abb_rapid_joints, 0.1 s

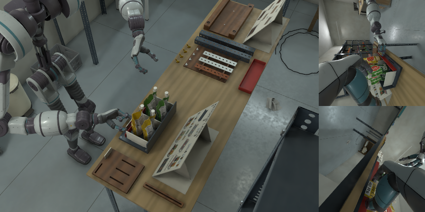R joints 2 32 -31 113 10 -1 -77, 571 -74 22, 100 1 -3, -1 100 -1, 37, tips 20 20 153, 22 98 154, 9 56 79. L joints 9 70 -15 134 68 -32 -70, 536 233 204, 81 -6 -58, 8 100 0, 89, tips 21 -3 153, 30 -113 154, 6 -113 154. Torso joints 562. Base. Camera 1216 -812 1499, -30 51 -81, 87 50 -1
T_ROB_R: MoveAbsJ [2.0,32.0,-31.3,112.8,10.5,-1.1,-76.7], vmax, fine, tool0;
T_ROB_R: g_MoveTo 36.6;
T_ROB_R: Set_thumb [20.5,20.0,152.9];
T_ROB_R: Set_index [21.8,97.8,154.4];
T_ROB_R: Set_middle [8.8,56.2,78.8];
T_ROB_L: MoveAbsJ [9.2,69.6,-15.3,134.0,67.6,-31.7,-69.6], vmax, fine, tool0;
T_ROB_L: g_MoveTo 89.5;
T_ROB_L: Set_thumb [21.1,-2.9,153.3];
T_ROB_L: Set_index [30.1,-112.7,154.4];
T_ROB_L: Set_middle [5.8,-112.8,154.1];
Set_torso [561.8];
Set_base [0.0,0.0,0.0];

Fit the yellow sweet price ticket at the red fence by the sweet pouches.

T_ROB_R: MoveAbsJ [1.0,32.1,-30.8,113.9,10.2,-1.4,-76.8], vmax, fine, tool0;
T_ROB_R: g_MoveTo 38.6;
T_ROB_R: Set_thumb [21.5,17.0,152.9];
T_ROB_R: Set_index [21.8,99.8,154.4];
T_ROB_R: Set_middle [8.8,55.8,78.8];
T_ROB_L: MoveAbsJ [9.1,69.6,-15.2,134.0,67.6,-31.7,-69.6], vmax, fine, tool0;
T_ROB_L: g_MoveTo 89.4;
T_ROB_L: Set_thumb [21.2,-3.1,153.3];
T_ROB_L: Set_index [30.2,-112.9,154.4];
T_ROB_L: Set_middle [5.9,-113.0,154.1];
Set_base [-0.1,-0.1,0.0];
